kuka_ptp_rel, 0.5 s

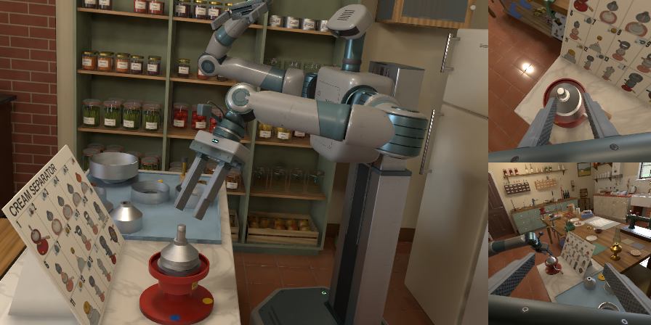R joints 94 30 -23 130 -94 91 61, 463 -51 598, 55 77 -33, 73 -63 -27, 128. L joints 102 72 -98 101 -114 78 64, 658 581 210, 45 29 -85, 55 -84 1, 50. Torso joints 643. Base. Camera 801 1526 601, -25 -93 -28, -97 23 9

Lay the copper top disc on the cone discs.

R: PTP_REL {A1 0.05, A2 -0.04, A3 -0.04, A4 0.08, A5 -0.03, A6 0.02, A7 0.11}
L: PTP_REL {A1 -3.29, A2 -7.81, A3 -0.24, A4 5.54, A5 -4.74, A6 -3.62, A7 6.72}
